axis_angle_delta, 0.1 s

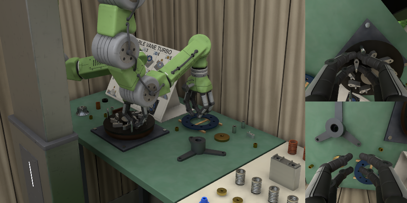R 432 -147 106, 0 0 -100, -17 99 0, 14, tips 19 -15 147, 18 15 147, -18 14 147, -18 -14 146. L 251 -2 72, -1 0 -100, -65 76 0, 0, tips 19 8 146, 18 -6 146, -18 -8 147, -18 10 147. Base. Camera -581 -1170 773, 56 72 -40, 78 -62 -3

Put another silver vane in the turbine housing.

right gripper: 1.5; thumb: 0.0 0.0 0.0; index: 0.0 0.0 0.0; middle: 0.0 0.0 0.0; ring: 0.0 0.0 0.0
left position: 0.0 0.0 -0.6; rotation: -0.48 -0.83 -0.28 0.1; thumb: 0.0 -0.3 -0.1; index: 0.0 0.4 -0.2; middle: 0.0 0.6 -0.2; ring: 0.0 -0.6 -0.2
base: 0.0 0.0 0.0
